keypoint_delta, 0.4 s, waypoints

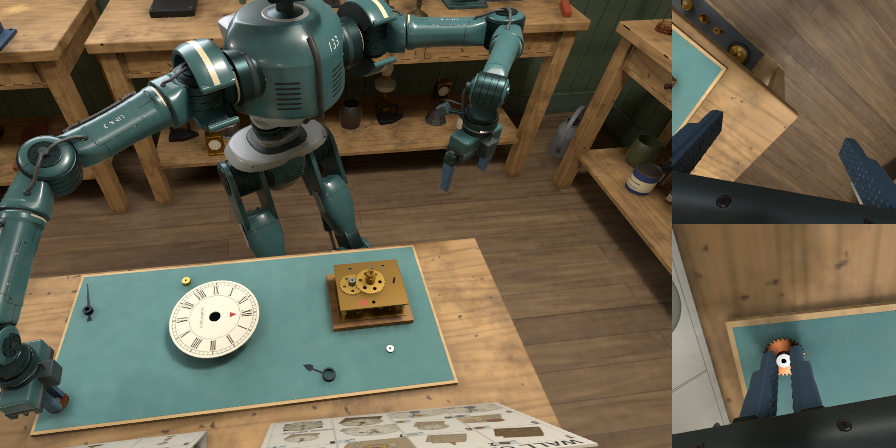R -500 799 311, -1 100 1, -25 -1 97, 13. L 294 640 754, 0 100 0, 81 0 58, 110. Base. Camera 1632, 1 73 68, 100 -1 0

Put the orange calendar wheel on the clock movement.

R544459516496500513502500489 L500500500 B500500500
